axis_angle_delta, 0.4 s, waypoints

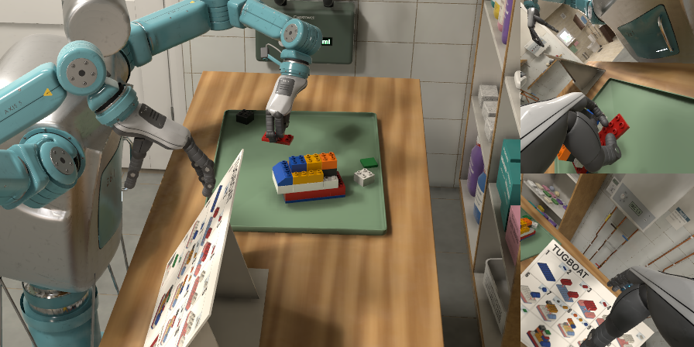R 369 -392 321, 0 0 -100, 100 0 0, 96, tips 15 -12 123, 21 106 124, 4 106 125. L 492 157 80, -1 0 -100, 25 97 0, 8, tips 18 -31 106, 18 -62 108, 7 -44 65. Base. Camera 619 -1457 1036, -9 84 -54, 100 10 -1

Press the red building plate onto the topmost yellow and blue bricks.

right position: 0.0 0.0 0.0
left position: 3.9 -5.7 2.2; rotation: -0.01 -0.03 1.00 16.7; gripper: 0.0; thumb: 0.0 -0.4 -0.2; index: 0.1 0.6 -0.3; middle: 0.0 -0.1 -0.2
base: 0.0 0.0 0.0
